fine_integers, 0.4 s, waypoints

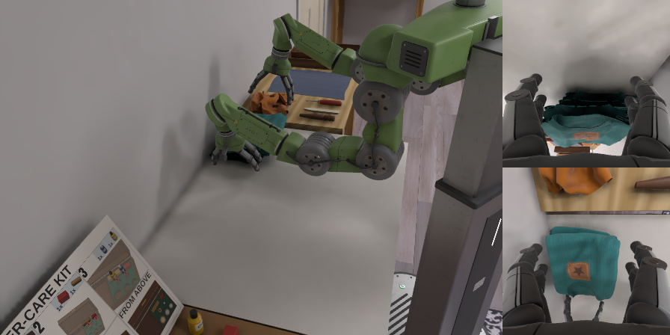R 679 94 170, 17 14 -98, -77 -60 -22, 126, tips 18 -74 146, 18 74 146, -18 74 146, -18 -74 147. L 533 347 59, 22 -27 -94, 78 62 0, 126, tips 18 74 146, 18 -74 146, -18 -74 146, -18 74 146. Base. Camera -579 984 916, 70 -43 -57, -56 -83 -5
67876,9410,16986,-26422,12800,-1413,12610,1843,-7389,14631,1842,7419,14631,-1842,7351,14637,-1842,-7428,14688,53305,34664,5853,12261,25311,-2162,12610,1847,7357,14593,1842,-7414,14619,-1842,-7437,14640,-1842,7379,14613,0,0,0

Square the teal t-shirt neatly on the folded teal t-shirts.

67098,10110,17563,-26496,12820,-1415,12610,1843,-7347,14646,1842,7428,14624,-1842,7360,14630,-1842,-7418,14695,53340,34825,5941,12259,25312,-2167,12610,1847,7358,14589,1842,-7405,14626,-1842,-7427,14648,-1842,7423,14596,5,-4,-4
